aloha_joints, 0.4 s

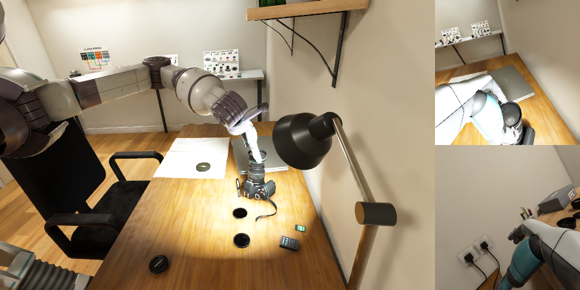R joints -5 17 50 134 48 -33 63, 460 -577 916, 88 32 -35, 39 -90 17, 119, tips 21 -14 152, 30 130 154, 6 130 155. L joints 123 46 -100 109 58 -100 153, 770 244 913, 31 -13 -94, -12 -99 9, 42, tips 21 -15 153, 21 -99 154, 9 -56 78. Torso joints 384. Base. Camera 571 -462 1348, 7 88 -47, 99 -13 -9
[2.153, 0.807, -1.748, 1.910, 1.008, -1.746, 2.672, 0.35, 0.021, -0.015, 0.153, 0.021, -0.099, 0.154, 0.009, -0.056, 0.078, -0.095, 0.293, 0.878, 2.335, 0.840, -0.581, 1.095, 1.00, 0.021, -0.014, 0.152, 0.030, 0.130, 0.154, 0.006, 0.130, 0.155, 0.384, 0.000, 0.000, 0.000]

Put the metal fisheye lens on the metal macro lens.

[2.150, 0.803, -1.765, 1.908, 1.003, -1.733, 2.684, 0.22, 0.023, -0.028, 0.152, 0.023, -0.087, 0.153, 0.009, -0.056, 0.079, -0.097, 0.292, 0.876, 2.334, 0.841, -0.578, 1.093, 1.00, 0.021, -0.014, 0.152, 0.030, 0.130, 0.154, 0.006, 0.130, 0.155, 0.385, 0.000, 0.000, 0.000]
